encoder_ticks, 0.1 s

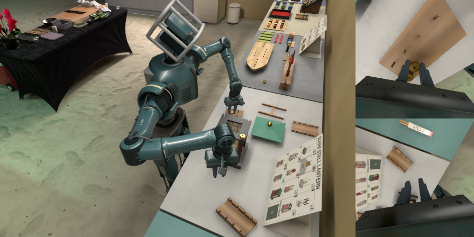R joints 123 75 -112 107 -79 97 -90, 399 -388 320, -1 1 -100, -86 -51 0, 21. L joints 77 75 -116 124 63 -61 2, 299 318 48, 0 0 -100, -82 -58 0, 25. Torso joints 486. Base. Camera 502 -935 1086, -33 67 -66, 91 41 -4
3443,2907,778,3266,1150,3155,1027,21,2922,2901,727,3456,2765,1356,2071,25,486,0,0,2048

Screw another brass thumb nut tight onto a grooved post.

3443,2906,778,3265,1150,3155,1027,21,2975,2904,788,3494,2843,1267,2172,0,486,0,0,2048
